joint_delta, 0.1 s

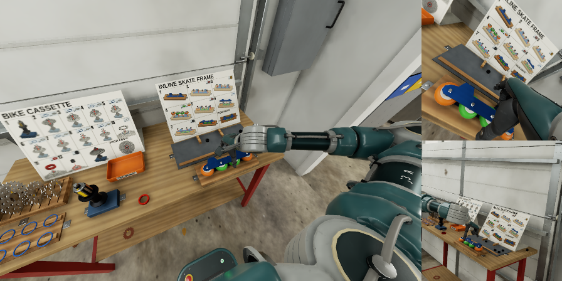R joints 83 81 -99 136 42 -62 68, 429 -241 86, 0 -1 -100, 100 -1 0, 71, tips 15 -12 123, 15 106 124, 6 44 75, -10 40 66, -22 39 59. Torso joints 706. Base. Head -23 48. Camera 125 -35 576, 62 -26 -74, -39 -92 0

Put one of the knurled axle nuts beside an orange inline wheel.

R503501502501505498497489t500511502i500495502m500500499r500500500l500500500 B500500500 E501500
